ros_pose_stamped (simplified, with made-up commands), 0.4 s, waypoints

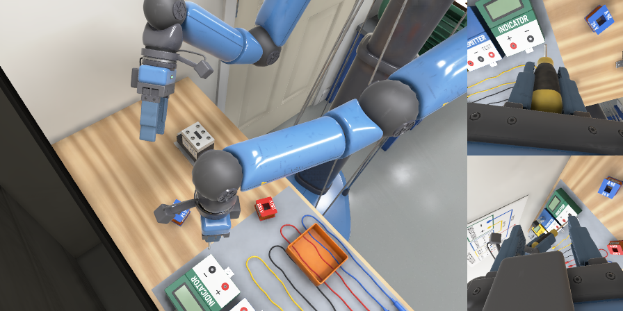R 580 -280 341, 60 32 -73, -65 -34 -68, 61. L 631 -92 226, 0 0 -100, -73 -68 0, 30. Base. Camera 849 38 911, -48 -24 -85, -57 81 9
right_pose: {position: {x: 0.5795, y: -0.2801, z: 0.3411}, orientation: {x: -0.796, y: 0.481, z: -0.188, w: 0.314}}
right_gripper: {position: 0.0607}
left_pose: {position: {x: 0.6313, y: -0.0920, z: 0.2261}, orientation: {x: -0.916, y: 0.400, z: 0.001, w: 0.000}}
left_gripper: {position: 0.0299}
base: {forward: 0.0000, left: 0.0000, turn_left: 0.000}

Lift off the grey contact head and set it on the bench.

right_pose: {position: {x: 0.5211, y: -0.2925, z: 0.2731}, orientation: {x: -0.954, y: 0.160, z: -0.199, w: 0.156}}
right_gripper: {position: 0.0817}
left_pose: {position: {x: 0.6305, y: -0.0917, z: 0.2269}, orientation: {x: -0.916, y: 0.400, z: 0.001, w: 0.000}}
left_gripper: {position: 0.0004}
base: {forward: 0.0003, left: 0.0011, turn_left: 0.001}
